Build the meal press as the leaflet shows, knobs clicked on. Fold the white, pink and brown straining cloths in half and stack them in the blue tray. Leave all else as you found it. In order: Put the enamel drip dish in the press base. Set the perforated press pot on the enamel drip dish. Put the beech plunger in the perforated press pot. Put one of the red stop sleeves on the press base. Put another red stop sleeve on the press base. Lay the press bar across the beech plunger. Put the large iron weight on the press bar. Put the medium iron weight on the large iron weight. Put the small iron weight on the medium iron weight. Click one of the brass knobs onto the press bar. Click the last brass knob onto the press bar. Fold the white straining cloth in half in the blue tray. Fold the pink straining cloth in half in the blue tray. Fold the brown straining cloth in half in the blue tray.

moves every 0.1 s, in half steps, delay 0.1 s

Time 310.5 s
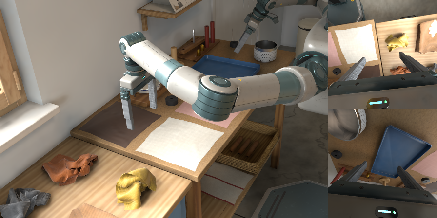C533 R578720723456589514467499406115e685671747 L467695537500600500448500415128e523641474

R616504583502510501505
R613510578500510500500
R608518573500508500500
R596526559500506500500e604496449
R581532546e584498455
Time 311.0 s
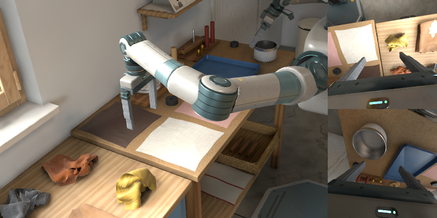C533 R600722739457588518461499408127e713670738 L467695537500600500448500415128e523641474

R562530532e564500464
R545526523e543498473
R530518513e525502486
R517510507
hold
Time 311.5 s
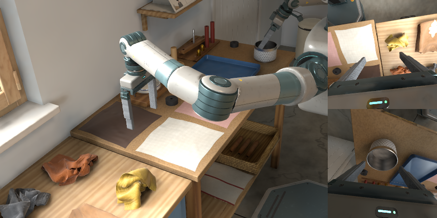C533 R612728745457588518460499408127e726669730 L467695537500600500448500415128e523641475

hold
hold
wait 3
R499498498
hold
hold
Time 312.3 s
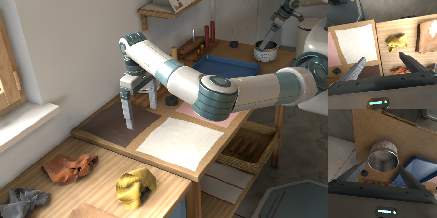C533 R613728746457588518460500408127e727670730 L467695537500600500448500415128e523641475

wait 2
R502508499
R501518498
R501532498500502500500
R501544498
R502548499
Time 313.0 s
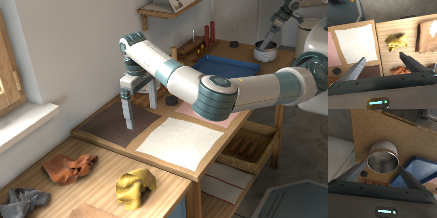C533 R612731746457588519460499409127e727670730 L467695537500600500448500415128e523641475

R501546498
R502536499502500501500
R501528498
R502518499
hold
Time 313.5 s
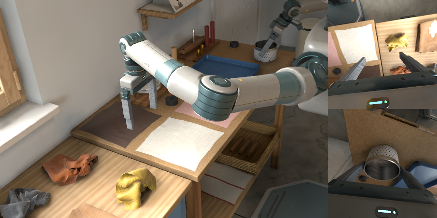C533 R612739745457588519459500409127e726670730 L467695537500600500448500415128e523641474

hold
hold
hold
R501498498500500500492
hold
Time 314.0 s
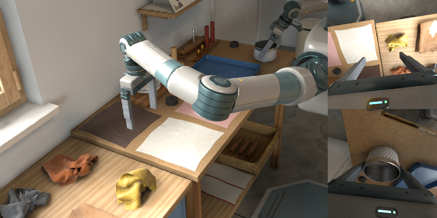C533 R612740745457588519459500409125e726670730 L467695537500600500448500415128e523641474

R501498498500500500492
hold
R502498501500500500492
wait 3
R500480500
R498460501
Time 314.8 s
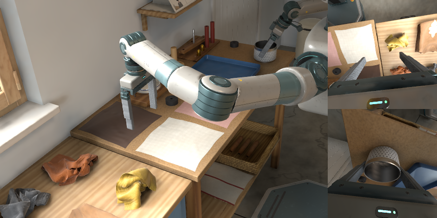C533 R612740746457588519459500409115e726670730 L467695537500600500448500415128e523641474

R491432502
R484410499
R461406483
R438412463
R413438440 L501500498
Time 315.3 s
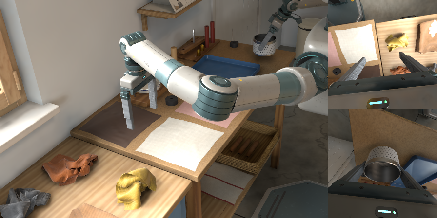C533 R610729746457588519459500409115e724670732 L467695537500600500448500415128e523641475

R399464425
R393484417
R390492412e352504553 Le499498502
R390494412
R390494412
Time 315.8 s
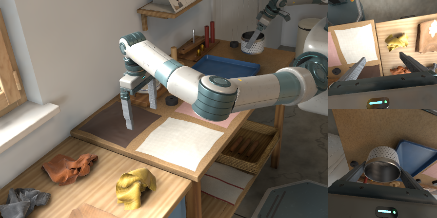C533 R591721733458588519459500409115e701671743 L467696537500600500448500415128e523641474

R390494412
R390494412
R390494412
R390494412e328498497
R390494412e331496487
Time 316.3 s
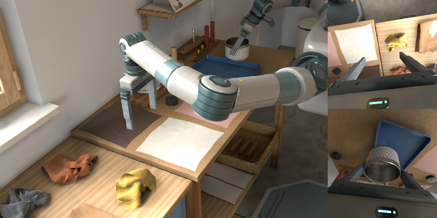C533 R569721716458588520459500409115e668672749 L467696537500600500448500415128e523641474

R390494412e336494476
R390494412e339498467
R388494412e344494457
R389496414499500502500
R387496416
